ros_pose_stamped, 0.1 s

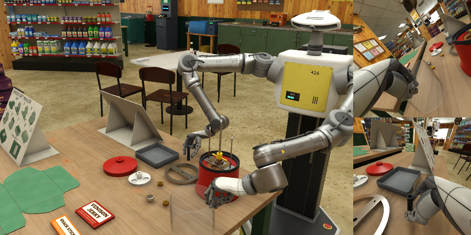R 460 -426 38, 53 -2 -85, -3 -100 0, 18, tips 15 26 134, 16 75 136, 7 47 76, -11 43 70. L 834 -32 135, 12 -34 -93, -32 87 -36, 0, tips 17 -43 133, 27 -57 135, 7 -57 135, -11 -47 60. Base. Camera 1569 411 794, -72 -59 -37, -64 77 0
right_pose: {position: {x: 0.4602, y: -0.4261, z: 0.0378}, orientation: {x: 0.962, y: -0.014, z: 0.274, w: 0.004}}
right_gripper: {position: 0.0180}
right_thumb: {thumb_x: 0.0146, thumb_y: 0.0265, thumb_z: 0.1340}
right_index: {index_x: 0.0161, index_y: 0.0746, index_z: 0.1357}
right_middle: {middle_x: 0.0070, middle_y: 0.0468, middle_z: 0.0762}
right_ring: {ring_x: -0.0107, ring_y: 0.0435, ring_z: 0.0697}
left_pose: {position: {x: 0.8339, y: -0.0323, z: 0.1353}, orientation: {x: -0.172, y: 0.968, z: -0.182, w: 0.032}}
left_gripper: {position: 0.0000}
left_thumb: {thumb_x: 0.0174, thumb_y: -0.0430, thumb_z: 0.1331}
left_index: {index_x: 0.0270, index_y: -0.0574, index_z: 0.1350}
left_middle: {middle_x: 0.0068, middle_y: -0.0566, middle_z: 0.1352}
left_ring: {ring_x: -0.0109, ring_y: -0.0468, ring_z: 0.0604}
base: {forward: 0.0000, left: 0.0000, turn_left: 0.000}

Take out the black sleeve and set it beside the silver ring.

right_pose: {position: {x: 0.4543, y: -0.4256, z: 0.0495}, orientation: {x: 0.962, y: -0.014, z: 0.274, w: 0.004}}
right_gripper: {position: 0.0172}
right_thumb: {thumb_x: 0.0143, thumb_y: 0.0268, thumb_z: 0.1340}
right_index: {index_x: 0.0164, index_y: 0.0749, index_z: 0.1356}
right_middle: {middle_x: 0.0069, middle_y: 0.0472, middle_z: 0.0781}
right_ring: {ring_x: -0.0107, ring_y: 0.0435, ring_z: 0.0709}
left_pose: {position: {x: 0.8339, y: -0.0323, z: 0.1361}, orientation: {x: -0.172, y: 0.967, z: -0.185, w: 0.032}}
left_thumb: {thumb_x: 0.0164, thumb_y: -0.0800, thumb_z: 0.1131}
left_index: {index_x: 0.0201, index_y: -0.0360, index_z: 0.1239}
left_middle: {middle_x: 0.0043, middle_y: -0.0323, middle_z: 0.1184}
left_ring: {ring_x: -0.0109, ring_y: -0.0461, ring_z: 0.0607}
